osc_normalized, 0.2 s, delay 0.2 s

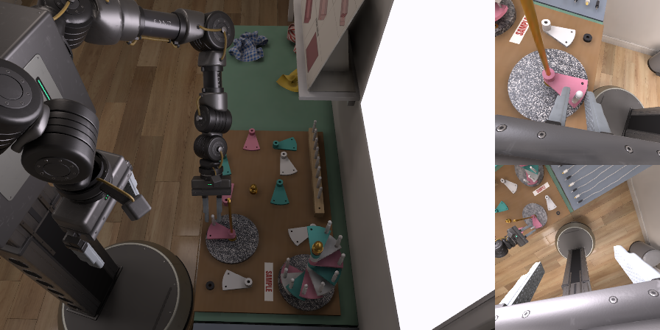R 369 -118 575, 0 0 -100, 0 -100 0, 110. L 387 169 79, 21 -64 -74, -95 -31 0, 24. Base. Camera 651 -323 1140, -17 54 -82, 96 29 -1

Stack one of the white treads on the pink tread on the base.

[0.000, 0.000, 0.000, 0.000, 0.000, 0.000, -1.00, -0.014, 0.048, 0.053, 0.000, 0.000, 0.000, 0.56, 0.000, 0.000, 0.000]
